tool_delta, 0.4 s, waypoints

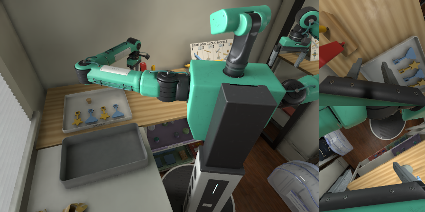R 608 422 804, 0 100 0, -100 0 9, 110. L -154 676 1102, -3 100 1, -42 -1 -91, 52. Base. Camera 890, 1 66 75, 100 -2 0

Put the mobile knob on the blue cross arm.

R500500500 L389582551500501472500 B500500500
